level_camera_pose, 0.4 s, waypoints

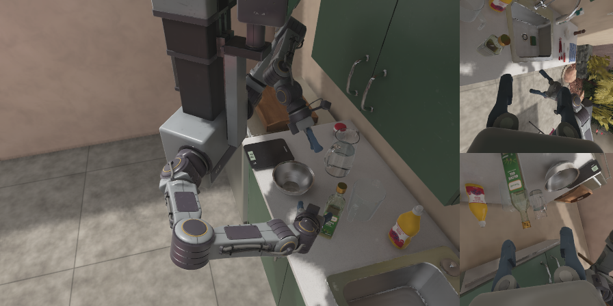R 229 773 524, 41 50 76, -88 0 47, 72. L 238 643 664, 44 67 -60, -12 -62 -78, 72. Base. Camera 1101, -2 71 71, 100 3 0
R557693381541550576412500547072 L560661416544567440488438422072 B500500500

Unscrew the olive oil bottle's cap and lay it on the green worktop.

R559713382 L560679416541570442490440421072
